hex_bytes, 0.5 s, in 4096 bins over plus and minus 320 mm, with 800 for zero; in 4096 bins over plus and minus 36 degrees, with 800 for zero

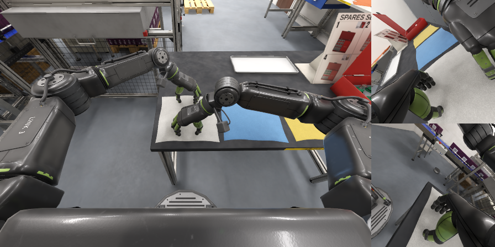R 9 451 270, 0 100 0, -100 0 1, 55, tips 15 12 124, 21 81 125, 4 82 125, -12 83 122, -28 84 109. L 8 450 442, 0 100 0, -100 0 0, 55, tips 15 -12 124, 21 -81 125, 4 -82 125, -12 -82 122, -27 -84 109. Base. Head 0 55. Camera 471, 0 82 57, 100 0 0

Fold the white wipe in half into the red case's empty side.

8007FE8198008008006DF80080080080080080080080080080080080080080080080080281E8008008006DE800800800800800800800800800800800800800800800800800800800800
